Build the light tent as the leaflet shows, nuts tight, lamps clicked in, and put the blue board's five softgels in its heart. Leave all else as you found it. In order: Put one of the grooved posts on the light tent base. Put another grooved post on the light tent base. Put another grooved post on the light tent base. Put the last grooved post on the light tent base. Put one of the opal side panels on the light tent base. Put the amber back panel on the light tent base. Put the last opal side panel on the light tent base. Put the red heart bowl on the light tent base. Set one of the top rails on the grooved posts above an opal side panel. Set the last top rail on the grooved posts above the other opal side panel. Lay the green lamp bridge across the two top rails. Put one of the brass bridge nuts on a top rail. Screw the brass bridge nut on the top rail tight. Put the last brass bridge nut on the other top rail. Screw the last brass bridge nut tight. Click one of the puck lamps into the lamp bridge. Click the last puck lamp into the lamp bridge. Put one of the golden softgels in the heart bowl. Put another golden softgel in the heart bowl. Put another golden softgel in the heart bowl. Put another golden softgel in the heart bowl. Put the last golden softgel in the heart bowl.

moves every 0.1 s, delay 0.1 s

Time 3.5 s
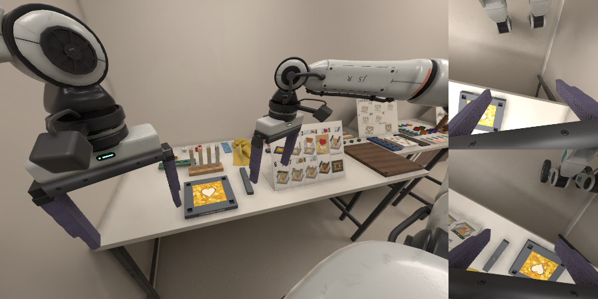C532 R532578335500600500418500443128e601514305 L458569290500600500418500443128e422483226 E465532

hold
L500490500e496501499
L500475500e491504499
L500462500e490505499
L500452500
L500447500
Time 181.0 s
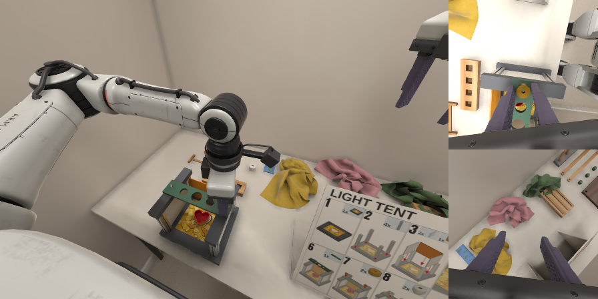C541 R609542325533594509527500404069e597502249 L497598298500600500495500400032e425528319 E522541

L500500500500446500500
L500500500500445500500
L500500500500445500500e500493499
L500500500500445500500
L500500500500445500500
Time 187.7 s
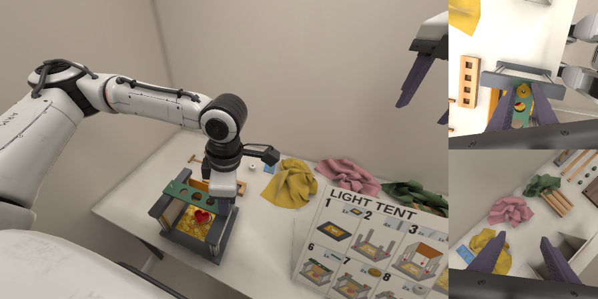C541 R609542325533594509527500404069e597502249 L497598299500600500514500401032e425527319 E522541

L500500500500445500500
L501500500501445500500
L500500500501445500500e500494499
L500500500500445500500
L500500500500445500500
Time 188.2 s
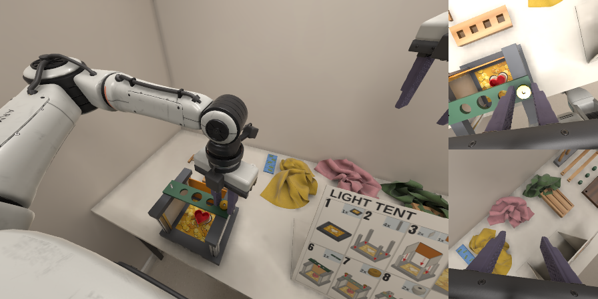C541 R609542325533594509527500404069e597503249 L497598299500600500593500463032e425524319 E522541

L500500500500445500500e501491498
L500500500500445500500
L500499500500445500500
L500500500500445500500
L500500500500444500500e501492498
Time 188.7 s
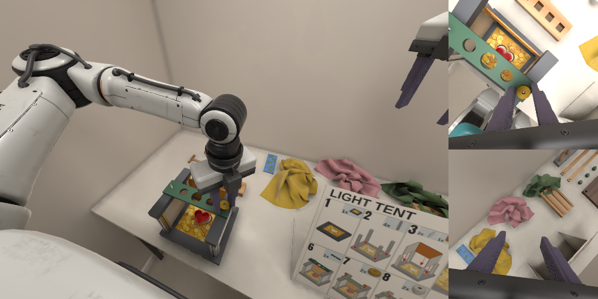C541 R609542325533594509527500404069e597503249 L497598299500600500578500563032e425521318 E522541

L500500500500444500500
L500500500500445500500
L500500500500445500500e501492498
L500500500500445500500
L500500499500445500500
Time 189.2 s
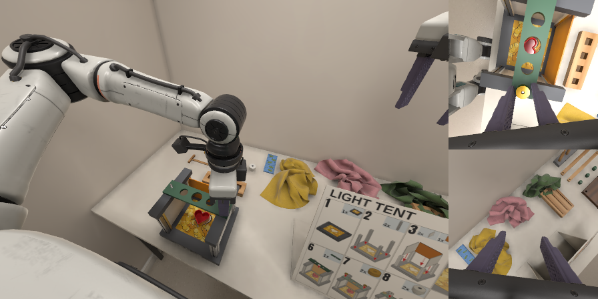C541 R609542325533594509527500404069e598503249 L497598299500600500483500598032e425517317 E522541

L500500499500445500500e502491497
L500500500500445500500
L500500500500445500500
L500500500500445500500e501490497
L500500500500445500500
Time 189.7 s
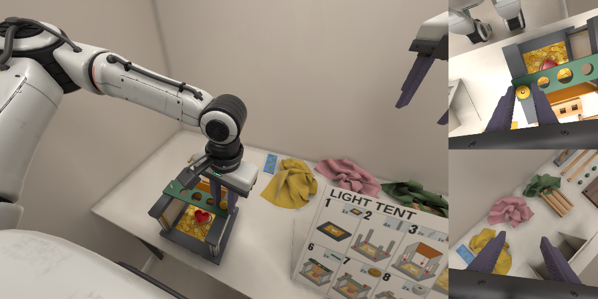C541 R610542325533594509527500404069e597502249 L497598298500600500406500533032e426512315 E522541

L500499500500445499500
L500500500500445499500e500490496
L500500500500449500468
L500500500500468500500
hold
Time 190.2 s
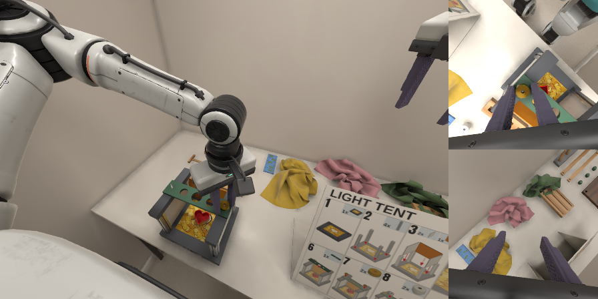C541 R609542325533594509527500404069e597503249 L497598298500600500420500440032e427508314 E522541

hold
hold
hold
L500500500500504500500
L500500500500523500500
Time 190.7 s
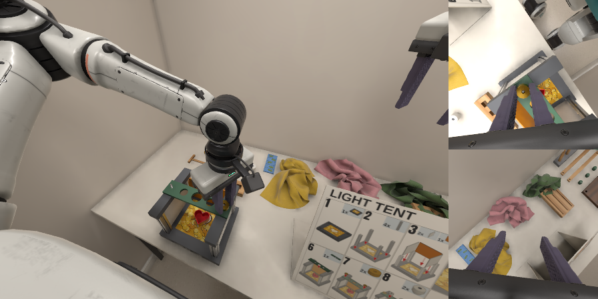C541 R609542325533594509527500404069e597503249 L497598298500600500422500438024e427508314 E522541

L500500500500544500500e498508503
L500500500500554500500
L500501500500555500500e499508503
L500501500500555501500
L500501500500555501500
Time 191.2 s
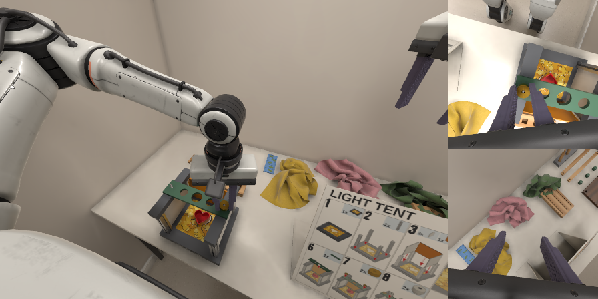C541 R609542325533594509527500404069e598503249 L497598298500600500402500520024e426513315 E522541

L500501500500555500500e500508502
L500501500500555500500
L500501500500555500500
L500501500500555501500e499507503
L500501500500555501500
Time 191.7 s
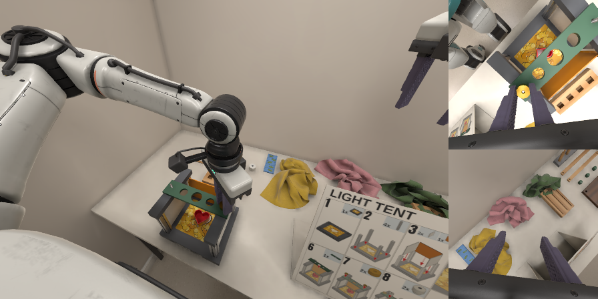C541 R609542325533594509527500404069e597503249 L497598298500600500469500595024e425517317 E522541

L500501500500556500500
L500501500500556500500e499507502
L499501500500555500500
L500501500500555500500e500505501
L500501501501555500500
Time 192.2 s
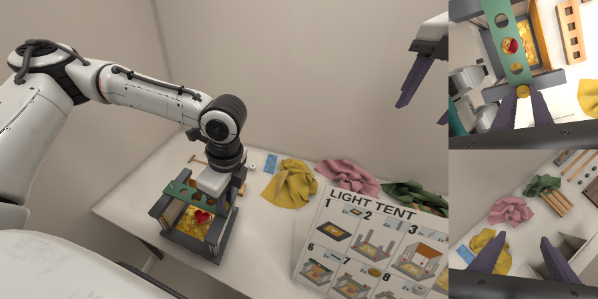C541 R609542325533594509527500404069e597503249 L497598298500600499568500574024e425521318 E522541

L500501501501555500500
L500501500500555500500e501504501
L500501500500555500500
L500501500500555500500
L500501501500555500500e500505501
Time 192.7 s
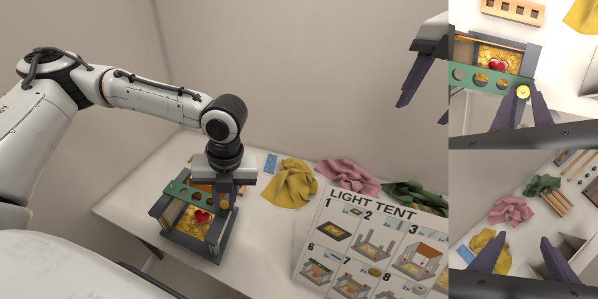C541 R609542325533594509527500404069e597502249 L497598298500600500597500478024e425524319 E522541

L500501501500555499500
L500500500500555499500
L500500500500556500500e500504501
L500500500500556500500
L500500500500551500510
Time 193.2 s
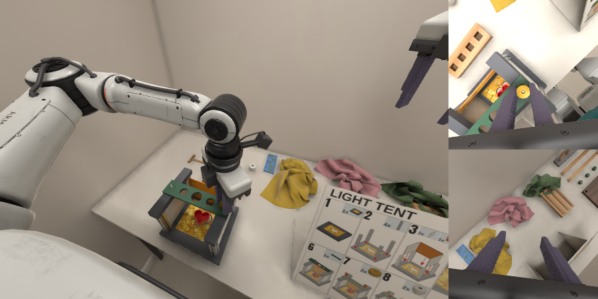C541 R609542325533594509527500404069e597502249 L497598298500600500528500404024e425527319 E522541

L500500500500531500508
L500500500500511500500
hold
hold
hold
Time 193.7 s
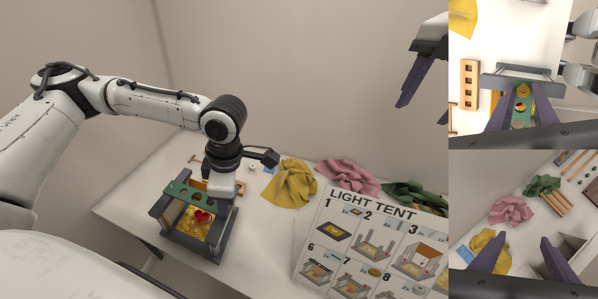C541 R609542325533594509527500404069e597503249 L497598298500600500489500401032e425528319 E522541

hold
hold
L500500500500476500500e500494499
L500500500500453500500
L500500500500446500500
L501500500500445500500
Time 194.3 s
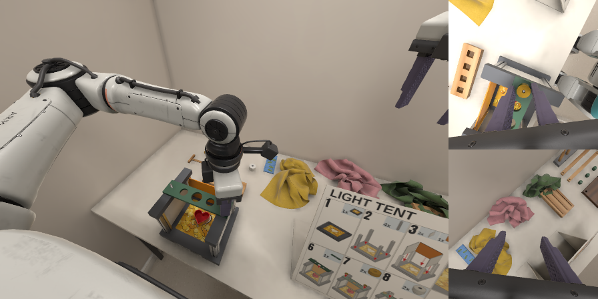C541 R609542325533594509527500404069e597503249 L497598298500600500534500406032e425527319 E522541

L500500500500445500500e500494499
L500500500500445500500
L500500500500445500500e501491498
L500500500500445500500
L500499500501445500500
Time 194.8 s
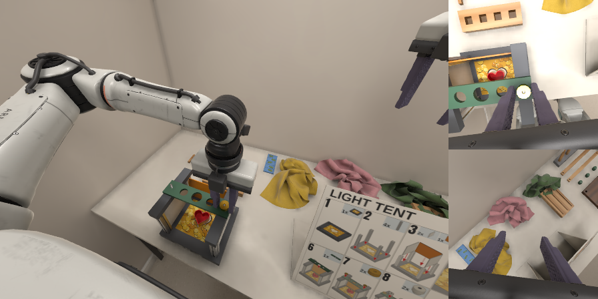C541 R609542325533594509527500404069e598503249 L497599299500600500599500484032e425523318 E522541

L500500500500445500500
L500500500500445500500e502492498
L500500500500444500500
L500500500500445500500
L500500500500445500500e501492498
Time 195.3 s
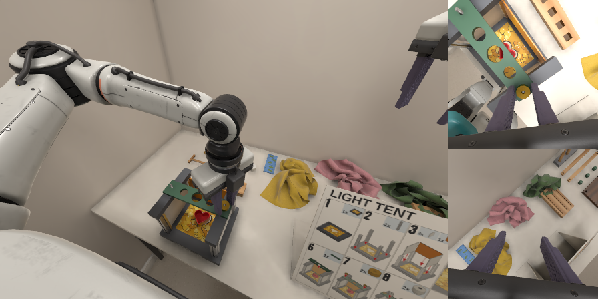C541 R609542325533594509527500404069e597503249 L497598298500600500562500578032e425520318 E522541

L500500500500445500500
L500500500500445500500
L500500500500445500500e501492498
L500500500500445500500
L500500500500445500500
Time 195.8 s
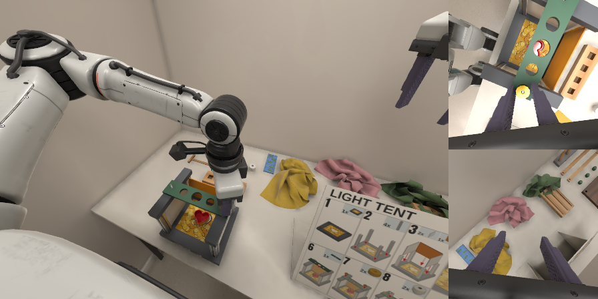C541 R609542325533594509527500404069e597502249 L497598299500600501463499593032e426516316 E522541

L500500500500445500500e499492498
L500500500500445499500
L500500500500445499500e499492497
L500500500499444500500
L500499500499445500500e502489496
